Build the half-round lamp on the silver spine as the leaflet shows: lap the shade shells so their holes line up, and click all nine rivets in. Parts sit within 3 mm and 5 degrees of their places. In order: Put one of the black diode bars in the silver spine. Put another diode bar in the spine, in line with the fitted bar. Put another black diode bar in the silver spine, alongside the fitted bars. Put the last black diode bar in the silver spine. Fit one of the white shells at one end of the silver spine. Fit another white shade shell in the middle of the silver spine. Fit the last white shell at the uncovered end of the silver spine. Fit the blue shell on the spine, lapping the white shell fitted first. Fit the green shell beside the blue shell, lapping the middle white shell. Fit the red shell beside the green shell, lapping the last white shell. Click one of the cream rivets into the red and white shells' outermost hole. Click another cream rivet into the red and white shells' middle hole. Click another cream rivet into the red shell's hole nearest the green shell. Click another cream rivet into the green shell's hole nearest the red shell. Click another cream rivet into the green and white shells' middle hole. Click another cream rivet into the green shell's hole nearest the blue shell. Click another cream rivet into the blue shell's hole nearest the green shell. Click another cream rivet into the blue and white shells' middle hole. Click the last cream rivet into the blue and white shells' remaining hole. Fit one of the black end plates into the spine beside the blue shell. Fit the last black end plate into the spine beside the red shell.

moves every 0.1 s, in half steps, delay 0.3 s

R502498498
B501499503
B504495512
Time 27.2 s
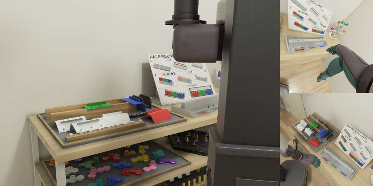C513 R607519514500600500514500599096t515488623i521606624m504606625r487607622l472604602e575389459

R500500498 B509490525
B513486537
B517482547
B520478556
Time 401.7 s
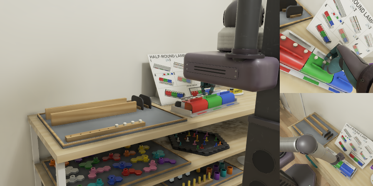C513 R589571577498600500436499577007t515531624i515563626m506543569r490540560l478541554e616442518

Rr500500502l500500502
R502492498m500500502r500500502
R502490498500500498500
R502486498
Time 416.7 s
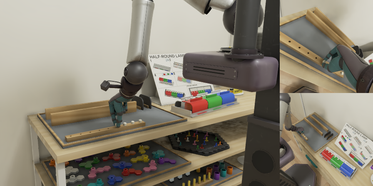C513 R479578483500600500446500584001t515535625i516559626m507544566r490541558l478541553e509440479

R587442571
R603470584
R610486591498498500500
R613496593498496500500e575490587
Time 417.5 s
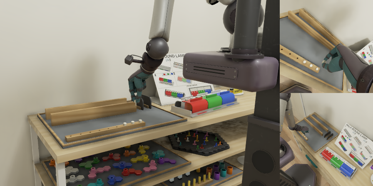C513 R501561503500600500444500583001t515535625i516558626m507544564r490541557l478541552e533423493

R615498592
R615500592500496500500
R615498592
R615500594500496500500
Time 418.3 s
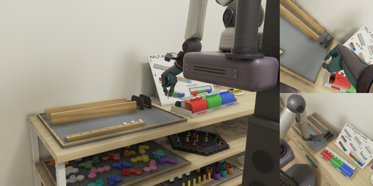C513 R537561533500600500441500581001t515535625i516558626m507544564r490541557l478541552e569422512

R615498592502496500500
R615500592500496500500
R608500588500496500500
R596500577
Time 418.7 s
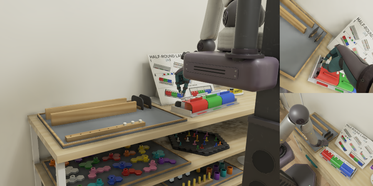C513 R553561547500600499440500580001t515535625i516558626m507544564r490541557l478541552e586423513

R586500569502498500500
R585498571e729646424
R599494581504500499500e718678409
R610492589e672682413
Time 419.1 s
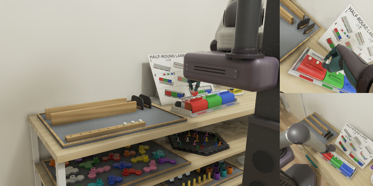C513 R571561562500600499438501578001t515535625i516558626m507544564r490541557l478541552e620434509

R610496587502498502500
R591506572
R560516547
R533524525502498500500
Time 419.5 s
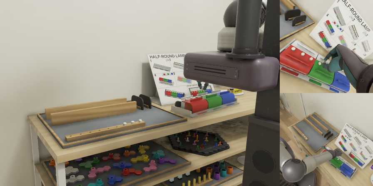C513 R586562575500600500437500578001t515535625i516558626m507544564r490541557l478541552e650461497

R516528512
R507526505
hold
hold
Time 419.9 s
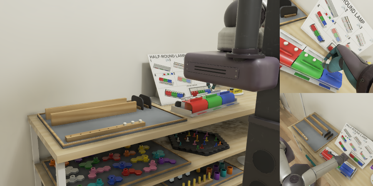C513 R596564583499600500436500577001t515535625i516558626m507544564r490541557l478541552e653471495

hold
R500500498
hold
hold
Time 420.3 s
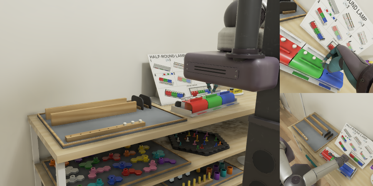C513 R597567584500600500436500577001t515535625i516558626m507544564r490541557l478541552e653474495

hold
hold
R495498497
hold
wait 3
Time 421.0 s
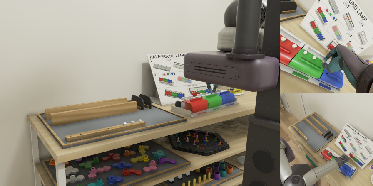C513 R597567583500600500436500577001t515535625i516558626m507544564r490541557l478541552e653474495

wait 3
R500502498
R500508498500500502500
R500512498
R500514498
R500514498
R500514498
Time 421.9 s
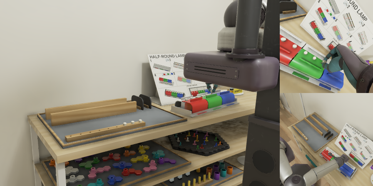C513 R597568583500600500436499577001t515535625i516558626m507544564r490541557l478541552e653474496

R500510498
hold
hold
hold
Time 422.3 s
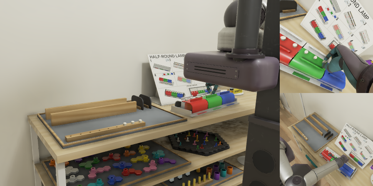C513 R597571583499600500436499577001t515535625i516558626m507544564r490541557l478541552e653476496

hold
Rt501504499i501495499
Rt500501500i500499500
Rt500498500i500502500
Rt500496500i500504500
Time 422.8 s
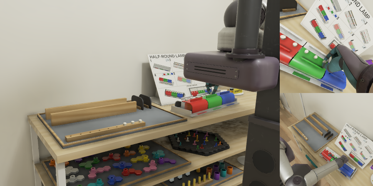C513 R597571583499600500436499577001t515535625i516558626m507544564r490541557l478541552e653477496

Rt500496500
Ri499503500m500500501
Rt500499500m500498503r500498503l500499503
Ri500500499m500497505r500499506
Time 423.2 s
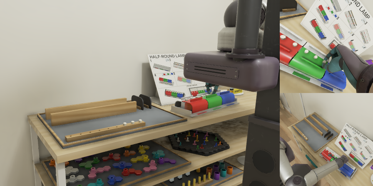C513 R597571583499600500436499577006t515532625i516561626m507544564r490541557l478541552e653477496

Rm500500506l500500503
Rm500501505r500500504l501499504
hold
Rm499500502r500500502l501499503
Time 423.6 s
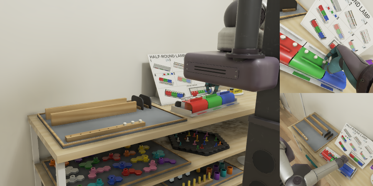C513 R597571583499600500436499577007t515530625i515563626m507542568r490540562l478540555e653477496

Rm499500502r500500502
Rm500500502
R499494496
R497490496
R497486496500500498500
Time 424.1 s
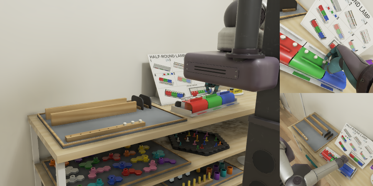C513 R597571583499600500436499577008t515530625i516563625m506543573r490540566l479539559e653477496

R498484498
R498486498
Re502500498
hold
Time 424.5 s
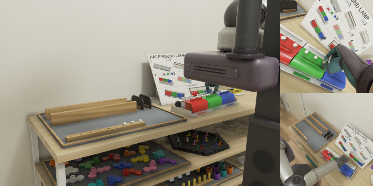C513 R597570583499600500436499577008t515530625i516563625m507543574r490540566l479539559e653476496

hold
hold
R500498498
hold
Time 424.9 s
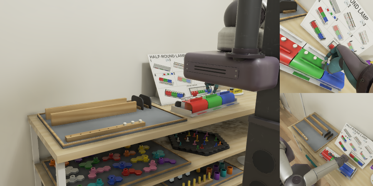C513 R597569583500600500436500577008t515530625i516563625m507543574r490540566l479539559e653475496

Rt500506499i500496500
hold
Rt500506500i500496500
Rt500504500i500496500
Rt500503500i501496500
Rt500504500i501496500
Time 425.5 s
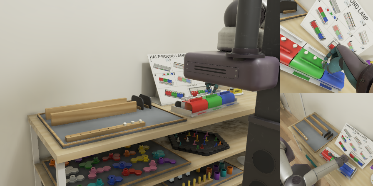C513 R597569583500600500436500577002t515534624i516560625m507543574r490540566l479539559e653475496

Rt500504500i501495500
Rt500504500i500496500
R500502498t500501500
R499508496t500506498i500495498r500500499
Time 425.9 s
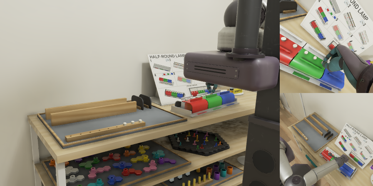C513 R597569583500600500436500577000t515539624i517555625m507543574r490540566l479539559e653475496

R501516496t501511496i502490496m500500497r500500497l500500498
R503518493t501510497i502491497l501500497
R503522491t501513496i502489496m500500497r500500497
R505528491t501512496m500500497r500500497l501501498
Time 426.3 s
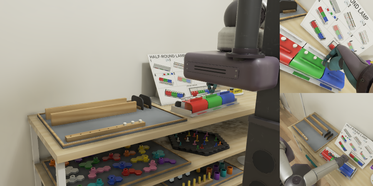C513 R597569583500600500436500577000t515541624i516553625m507543574r490540566l479539559e653475496

R505530491t501509497i501491497m500500497r500500497l500500498
Rt501510496i501490496m500500497r500500497l500500498
Rt501511496i502489496m500500497r500501497l500500498
Rt501512495i502488495m500500497l500501498
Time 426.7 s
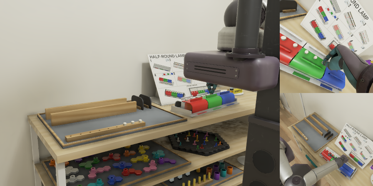C513 R597570583499600501436498577000t515543624i517553625m507543569r490540562l479540556e654476495

Ri502487495m500500497r500501498l500501498
hold
Rm500501498r500501498l500501498
R505522493t502511496i502489496m500501500r500501500l500500499
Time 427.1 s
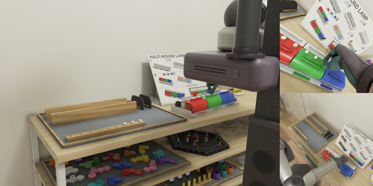C513 R597570583499600502436498577000t515543624i517553625m507543566r490540559l478540553e654476495

R501512496t501502498i501498498m500501503r500500503l501499502
R500504498t500492500i499507500m500499505r500499504l501498506
R500500500t500489501i499510500m500499508r500499508l500499504
R498496500i498511501
R498496500t500494501i498511502m499500505l500500502
R498498498i499503500
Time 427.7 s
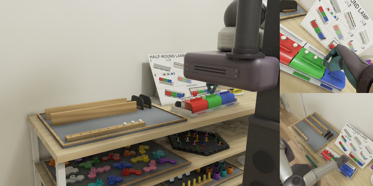C513 R597570583499600501436499577000t515541623i517554625m507544567r490541560l479540554e654476495

R500504498i500499500
R500508498l500500502
R498510498
R498508498
